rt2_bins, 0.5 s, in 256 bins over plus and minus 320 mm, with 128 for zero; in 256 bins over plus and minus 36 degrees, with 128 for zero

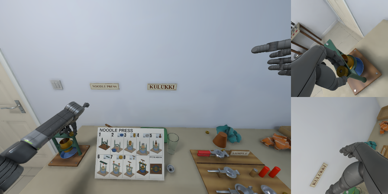R 354 -298 695, 87 45 -21, 43 -89 -15, 96, tips 15 -12 123, 21 106 124, 4 106 125, -13 107 122, -28 104 102. L 563 493 224, 1 0 -100, -18 -98 0, 25, tips 15 -27 125, 24 -67 126, 7 -67 126, -10 -41 66, -21 -39 59. Base. Camera 85 3 693, 91 2 -40, 2 -100 0

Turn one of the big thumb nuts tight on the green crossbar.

0 128 128 128 128 128 128 0 128 128 128 128 128 128 128 128 128 128 128 128 128 128 128 128 128 128 128 128 88 239 130 114 122 127 136 125 128 136 125 128 128 126 128 128 127 128 128 128
